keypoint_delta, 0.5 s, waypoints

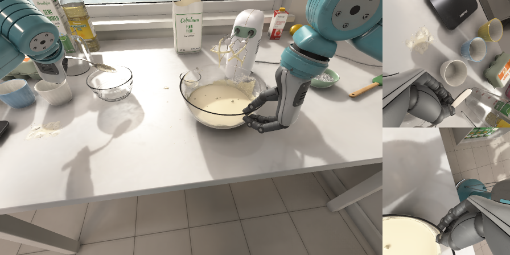R 134 267 284, -51 72 47, 32 66 -68, 0, tips 15 38 125, 24 53 125, 6 52 125. L -355 215 450, -28 17 94, 24 -94 25, 0, tips 13 -40 123, 21 -51 125, 6 -50 125. Camera 360, 0 74 67, 100 0 0

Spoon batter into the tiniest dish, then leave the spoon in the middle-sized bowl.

R501500498499500501499500502t501517494i498494498m500496498 L506534502498499499493497498t501466481i498517492m498522484
